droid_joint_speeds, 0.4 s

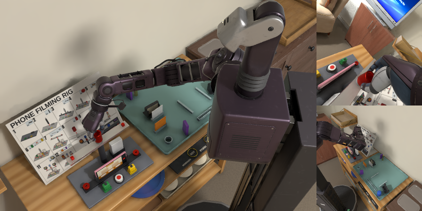R joints 35 34 -39 85 67 -66 -38, 517 -129 203, 0 -2 -100, 47 88 -2, 18, tips 12 18 104, 13 59 105, 5 38 59, -8 34 52, -18 33 48. Torso joints 830. Base. Camera 188 528 1184, 9 -65 -76, -99 -13 -1

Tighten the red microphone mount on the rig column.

[0.00, 0.00, 0.00, 0.00, 0.00, 0.00, 0.00, 0.83, -0.042, 0.015, 0.000, 0.039, -0.014, 0.000, 0.000, 0.000, 0.000, 0.000, 0.000, 0.000, 0.000, 0.000, 0.000, 0.000, 0.000, 0.000, 0.000]
